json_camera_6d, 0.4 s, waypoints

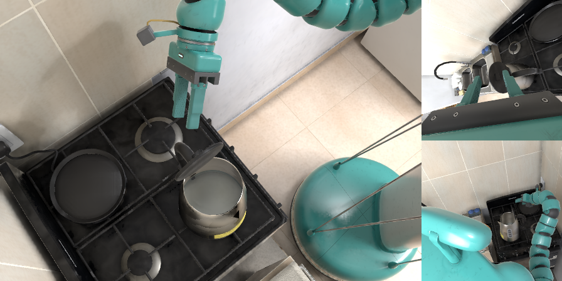R -45 -43 764, -15 92 35, -47 -38 79, 48. Camera 1113, 0 -34 -94
{"arm": {"position": [-0.045, -0.043, 0.764], "rotation": [-0.867, 0.046, -0.495, -0.474, -0.381, 0.794], "gripper": 0.048}}

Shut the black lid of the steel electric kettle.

{"arm": {"position": [-0.068, -0.041, 0.789], "rotation": [-0.560, 0.068, -0.826, -0.770, -0.409, 0.489], "gripper": 0.048}}
